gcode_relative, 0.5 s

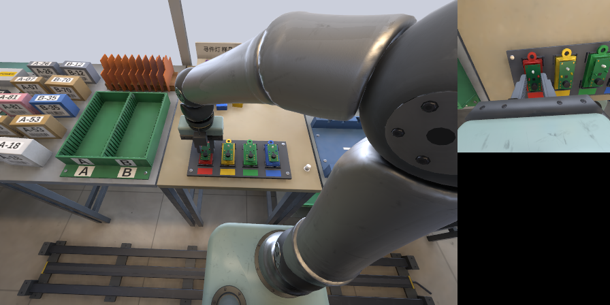R 319 238 37, 0 0 -100, 2 -100 0, 29. Camera 2 153 513, 54 3 -84, 5 -100 0

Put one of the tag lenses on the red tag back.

G91 G1 X0.9 Y0.1 Z4.2 A0.0 B0.0 C0.0 S44.2
